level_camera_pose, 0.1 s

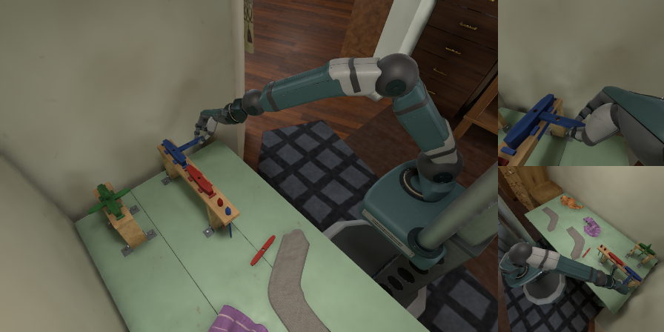R -164 670 651, -51 77 -39, -58 2 81, 4, tips 16 33 124, 16 59 126, 7 45 62. Base. Camera 854, 0 78 62, 100 0 0
R459668413449577461442502581004t500500500i500500500m500500500 B500500500

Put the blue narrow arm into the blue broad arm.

R455667410450577460440502580000t501513496i501487495m500499501
